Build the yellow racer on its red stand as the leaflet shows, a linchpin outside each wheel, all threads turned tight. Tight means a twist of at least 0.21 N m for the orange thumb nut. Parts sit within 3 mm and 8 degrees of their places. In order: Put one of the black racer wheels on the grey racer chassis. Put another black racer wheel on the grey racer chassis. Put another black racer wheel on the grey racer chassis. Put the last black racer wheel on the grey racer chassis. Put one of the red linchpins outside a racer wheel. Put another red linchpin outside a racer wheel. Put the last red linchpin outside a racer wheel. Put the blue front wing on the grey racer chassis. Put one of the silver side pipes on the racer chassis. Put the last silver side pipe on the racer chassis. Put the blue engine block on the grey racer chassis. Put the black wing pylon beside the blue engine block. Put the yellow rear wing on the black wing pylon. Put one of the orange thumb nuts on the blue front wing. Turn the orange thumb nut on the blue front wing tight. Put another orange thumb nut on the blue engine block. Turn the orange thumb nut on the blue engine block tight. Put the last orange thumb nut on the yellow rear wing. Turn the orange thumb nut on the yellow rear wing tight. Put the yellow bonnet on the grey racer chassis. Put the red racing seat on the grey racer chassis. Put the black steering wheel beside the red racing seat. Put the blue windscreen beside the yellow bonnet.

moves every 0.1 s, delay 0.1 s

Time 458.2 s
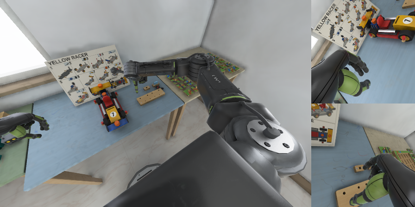C552 R478619384500600503527497596049t515501626i516588626m506544574r490540565l479539559e547560343 L385602294500600500495500400016t515468624i524438625m506438625r490460566l478461560e373552194

R534508525501519500500t500504499m501500500r500500501l499500500
R534508525501519500500t500509499m500500501l500500501
R534508525501519501500t500507499i500492499m500500501l500500501
R535510525501519501500t499510500
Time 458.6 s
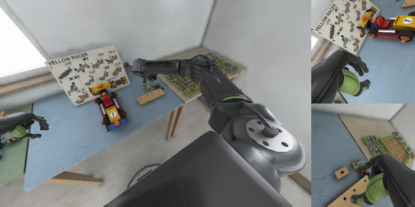C552 R493624395501600504554496584043t515507624i516585626m506544574r490540566l478539560e550563342 L385602294500600500495500400016t515468624i524438625m506438625r490460566l478461560e373552194

R533511524501518500500t500504500i500498500m500500499r500500499l501500499
R525515518501514500500t500503500i499497500m499500500r501500500e495505499
R516517511501509500500t500503500m500500501r500501500
R508510505501505500500m500500501r500500501
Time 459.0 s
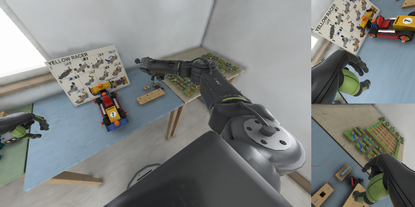C552 R505630404502600504572496569034t515513624i515579625m506544574r490540566l479539559e549566341 L385602294500600500495500400016t515468624i524438625m506438625r490460566l478461560e373552194

R503503501t500499500i500499500
Rt501504500i501495500m500500499r500500499
Rt500503500i500499500r500500499
R500500499t500505500i500496500
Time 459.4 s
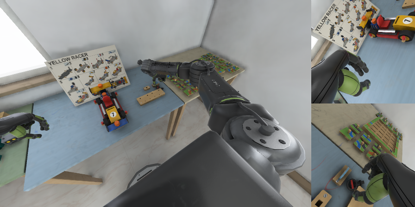C552 R507632405502600505574495567029t515516625i515575625m506543574r490540566l479539559e548567341 L385602294500600500495500400016t515468624i524438625m506438625r490460566l478461560e373552194

R499508500500502499500t500501500i500502500
R498517501500504498500i500502500
R498520501500504499500t500499500
R500518500
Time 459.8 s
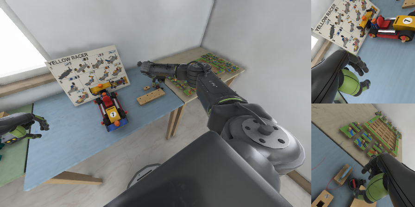C552 R506638405504600504577494564027t515518625i515576625m506543574r490540566l479539559e543570341 L385602294500600500495500400016t515468624i524438625m506438625r490460566l478461560e373552194

R501514499
R501510499
R501505499
hold
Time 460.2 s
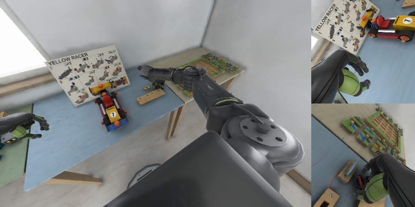C552 R506644405504600504577494563028t515517625i515577625m506543574r490540566l479539559e542573340 L385602294500600500495500400016t515468624i524438625m506438625r490460566l478461560e373552194

R501499500
Rt500507500i500494500
Rt500512500i500488500
Rt500502500i500499500
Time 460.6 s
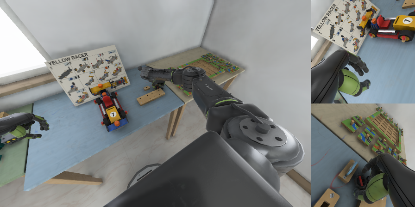C552 R506644405504600504577494563023t515521625i515573625m506543574r490540566l479539559e542573340 L385602294500600500495500400016t515468624i524438625m506438625r490460566l478461560e373552194

Rt500506499i500495499m500500499r500500499
Rt501510497i501490497m500500497r500500497l500500498
Rt501513497i501487497
Rm500500497r500500497l501500497
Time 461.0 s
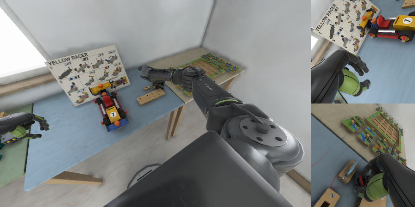C552 R506644405504600505577494563017t515525624i515570625m506543572r490540564l479539558e542573340 L385602294500600500495500400016t515468624i524438625m506438625r490460566l478461560e373552194

Rt501512497m500500497r500500497
Rm500500497r500500497l501501498
Rm500500497r500500497l500500498
hold
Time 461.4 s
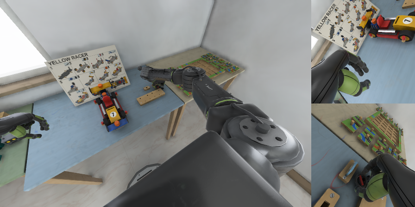C552 R506644405504600505577494563017t515525624i515570625m506544567r490540560l479539554e542573340 L385602294500600500495500400016t515468624i524438625m506438625r490460566l478461560e373552194

R500498499i502488498m500500497r500501497l500500498
R500494499
R501489499
R502486499m500501498r499501499l500501499
R500484498
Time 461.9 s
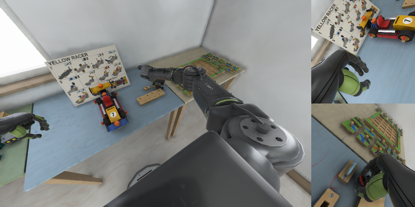C552 R506641405504600505577494563017t515525624i515570625m506544565r490541557l479540553e543571340 L385602294500600500495500400016t515468624i524438625m506438625r490460566l478461560e373552194

R496478493498496503500
R492473486496492507500t500511498m500501499r500501499l500501499e522483503
R486474476493487512500
R480479468490482515500 L503498500
